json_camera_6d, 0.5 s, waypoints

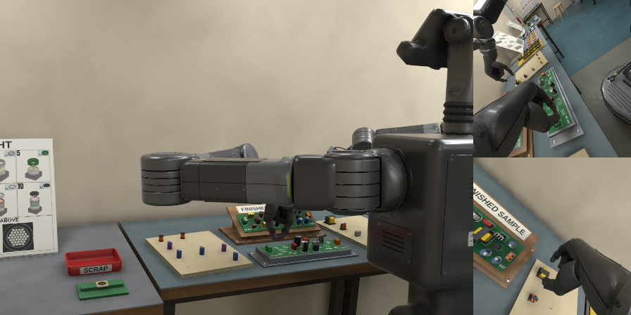R 286 132 1573, -5 98 19, -50 -19 85, 22, tips 15 21 124, 15 72 125, 6 44 74, -10 40 66, -22 39 60. L 105 194 1287, -2 98 19, -90 7 -43, 0, tips 16 -35 124, 16 -57 125, 7 -45 63, -10 -43 56, -22 -42 51. Camera 1301, 6 -98 -19
{"right": {"position": [0.286, 0.132, 1.573], "rotation": [-0.866, 0.046, -0.498, -0.498, -0.189, 0.847], "gripper": 0.022, "thumb": [0.015, 0.021, 0.124], "index": [0.015, 0.072, 0.125], "middle": [0.006, 0.044, 0.074], "ring": [-0.010, 0.040, 0.066], "little": [-0.022, 0.039, 0.060]}, "left": {"position": [0.105, 0.194, 1.287], "rotation": [0.434, 0.183, -0.882, -0.901, 0.066, -0.430], "gripper": 0.000, "thumb": [0.016, -0.035, 0.124], "index": [0.016, -0.057, 0.125], "middle": [0.007, -0.045, 0.063], "ring": [-0.010, -0.043, 0.056], "little": [-0.022, -0.042, 0.051]}}

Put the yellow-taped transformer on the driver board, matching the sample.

{"right": {"position": [0.294, 0.144, 1.590], "rotation": [-0.864, 0.048, -0.502, -0.501, -0.191, 0.844], "gripper": 0.022, "thumb": [0.015, 0.021, 0.124], "index": [0.015, 0.073, 0.125], "middle": [0.006, 0.044, 0.075], "ring": [-0.010, 0.040, 0.066], "little": [-0.021, 0.039, 0.060]}, "left": {"position": [0.115, 0.201, 1.292], "rotation": [0.428, 0.187, -0.884, -0.904, 0.071, -0.423], "gripper": 0.000, "thumb": [0.018, -0.051, 0.118], "index": [0.018, -0.042, 0.119], "middle": [0.007, -0.045, 0.063], "ring": [-0.011, -0.043, 0.056], "little": [-0.021, -0.041, 0.052]}}
